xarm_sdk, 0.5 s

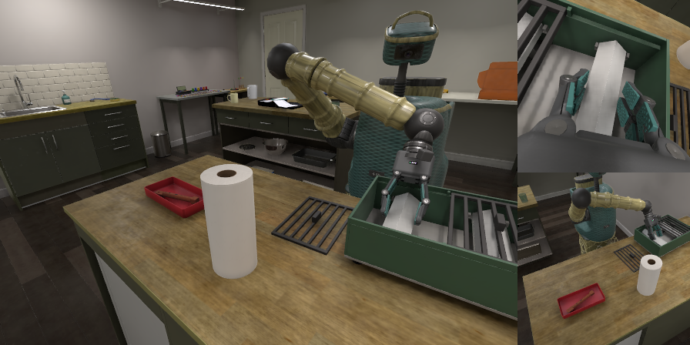R 649 189 105, 64 6 -76, 10 -100 0, 59. Camera 1271 288 453, -69 -60 -39, -64 76 -4
arm.set_servo_cartesian([649.4, 188.7, 105.1, 179.7, -40.2, 5.7])
arm.set_gripper_position(447)

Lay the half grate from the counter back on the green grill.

arm.set_servo_cartesian([649.6, 188.5, 104.9, 179.7, -40.1, 5.6])
arm.set_gripper_position(539)
